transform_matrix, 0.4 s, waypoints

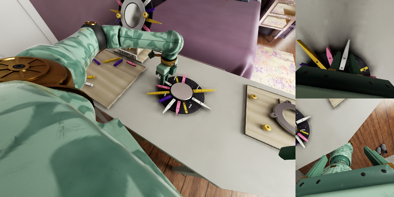R 383 -155 256, 0 0 -100, 0 -100 0, 110. L 525 286 22, -1 0 -100, 99 12 -1, 24. Base. Head 48 57. Camera 192 52 455, 36 40 -84, 74 -67 0
right matrix: 1.000 0.001 -0.002 0.383 0.001 -1.000 -0.001 -0.155 -0.002 0.001 -1.000 0.256; gripper: 0.110
left matrix: -0.121 0.993 -0.007 0.525 0.993 0.121 0.002 0.286 0.003 -0.007 -1.000 0.022; gripper: 0.024
base: 0.000 0.000 0.000
head: 0.835 0.996

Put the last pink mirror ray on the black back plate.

left matrix: -0.125 0.992 -0.008 0.523 0.992 0.125 0.001 0.296 0.002 -0.008 -1.000 0.062
